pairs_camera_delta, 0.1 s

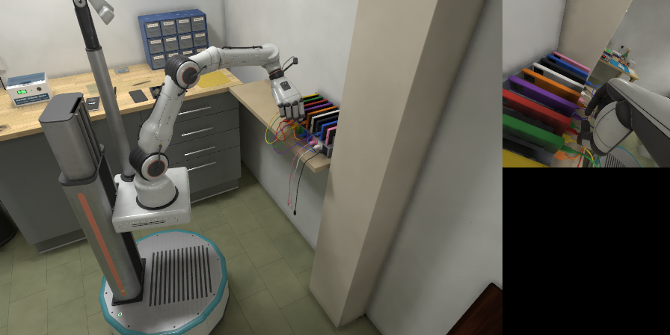R 194 -212 1468, 19 75 64, 38 54 -75, 2, tips 24 49 154, 26 85 157, 9 62 105, -14 57 94, -30 56 85. Base. Camera 1728, -1 -79 -61

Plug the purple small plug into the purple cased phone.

position x=+0 y=+1 z=+1 rotation rx=+0.1 ry=+0.3 rz=-0.4 grip=+1 thumb thumb_x=+0 thumb_y=+0 thumb_z=+0 index index_x=-1 index_y=+0 index_z=+0 middle middle_x=+0 middle_y=+0 middle_z=+1 ring ring_x=+0 ring_y=+0 ring_z=+0 little little_x=+1 little_y=+0 little_z=+0 | base forward=+0 left=+0 turn_left=+0.0
